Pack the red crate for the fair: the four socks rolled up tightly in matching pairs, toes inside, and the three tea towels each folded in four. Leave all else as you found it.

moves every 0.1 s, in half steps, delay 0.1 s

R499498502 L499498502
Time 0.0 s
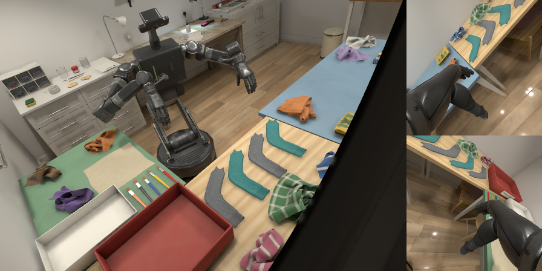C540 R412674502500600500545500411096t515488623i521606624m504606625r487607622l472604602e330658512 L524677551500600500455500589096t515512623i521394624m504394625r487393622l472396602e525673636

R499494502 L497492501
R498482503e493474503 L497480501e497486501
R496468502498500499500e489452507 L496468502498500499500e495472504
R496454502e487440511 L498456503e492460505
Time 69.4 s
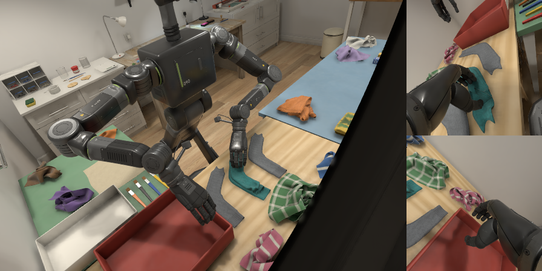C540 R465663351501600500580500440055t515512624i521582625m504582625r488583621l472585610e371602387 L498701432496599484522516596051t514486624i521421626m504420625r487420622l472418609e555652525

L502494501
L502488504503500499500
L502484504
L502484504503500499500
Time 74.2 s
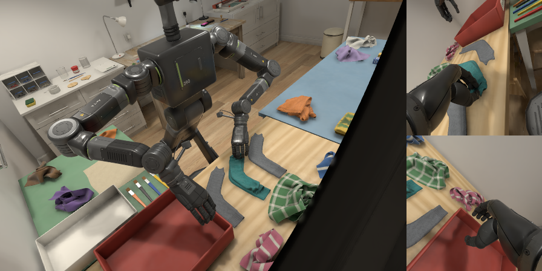C540 R465663351501600500580500440055t515512624i521582625m504582625r488583621l472585610e371602387 L501702443496598481522519596005t516461622i521442624m504439624r488443622l472442610e557650537

Lt499506503i500496501m500502501r500505500l500506500
Lt499504503m500503501
Lr500505500l500506499
Lt500498501m500504500r500506500l500505499
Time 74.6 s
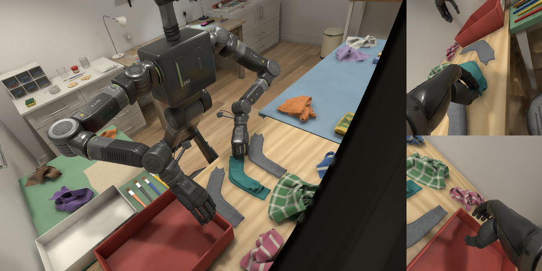C540 R465663351501600500580500440055t515512624i521582625m504582625r488583621l472585610e371602387 L501702443495598481522520595004t515461623i521442624m504441625r487447622l472446610e557650537

L502510504t500496500m500505500
Lt500496500m500505500
Lt500495500m500500499
Lt500495500m500499499
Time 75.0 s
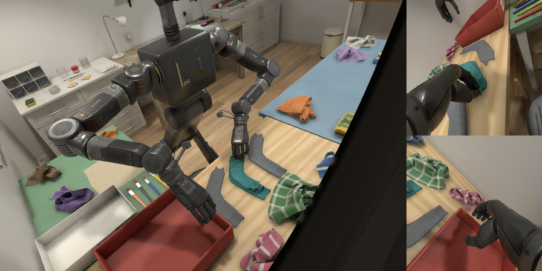C540 R465663351501600500580500440055t515512624i521582625m504582625r488583621l472585610e371602387 L500702443496598480522520595001t515459624i521442625m504443626r487452622l472451609e557650537

hold
Lt500498499i500499500m500502500r500494500l501494500
Lt501493497i500502500m500504500
Lt501488495i500505499m500505499
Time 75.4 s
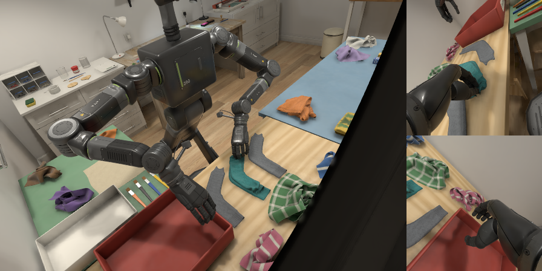C540 R465663351501600500580500440055t515512624i521582625m504582625r488583621l472585610e371602387 L501702443496598481522520595000t515455625i521441625m504442625r487452622l472450609e557650538

Lt501488494i500506498
Lt501491496
Lm500504499
hold
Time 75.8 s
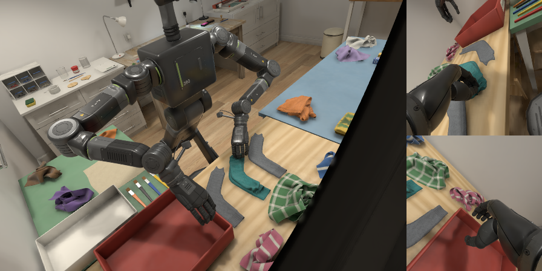C540 R465663351501600500580500440055t515512624i521582625m504582625r488583621l472585610e371602387 L501702443496598480522520595000t515450622i521441624m504444625r487447622l473445609e557650537

hold
L503504502507500500500
L503500499511500497500
L501496498514500497500
L501492498514498497500
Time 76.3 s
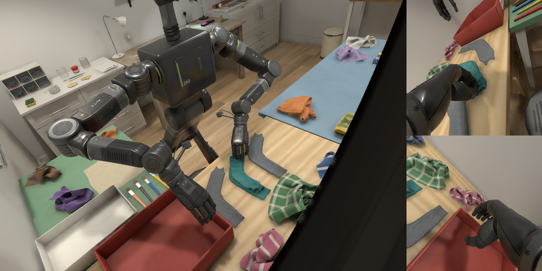C540 R465663351501600500580500440055t515512624i521582625m504582625r488583621l472585610e371602387 L501702443497599485523515596000t515450622i521441624m503445625r487447622l473445609e557650535

L500488496518500497500
L500486493522500495500
L498486492525500494500
L497486493525500494500
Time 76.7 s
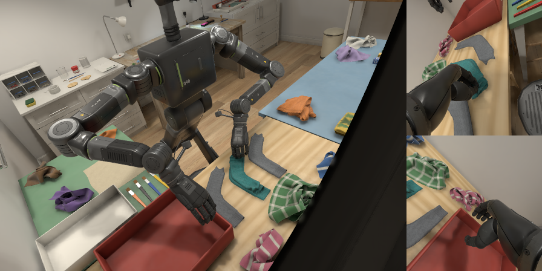C540 R465663351500600500580500440055t515512624i521582625m504582625r488583621l472585610e371602387 L501700442500600499522501597000t515449622i521441624m504446625r487447622l473445609e559648527

L500486493525500494500
L500488493524500496500
L499492497514500497500
L500496500505500499500
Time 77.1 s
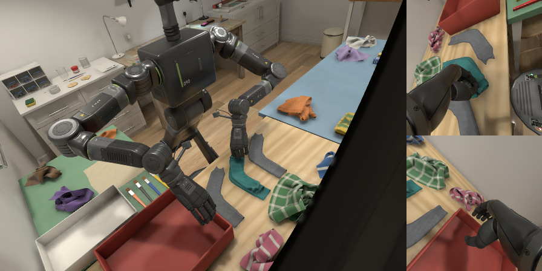C540 R465663351500600500580500440055t515512624i521582625m504582625r488583621l472585610e371602387 L500697441504599516522483596000t515449622i521441624m504446625r487447622l473445609e559645515

hold
hold
L499494495511500497500
L497490486525500494500e491480434
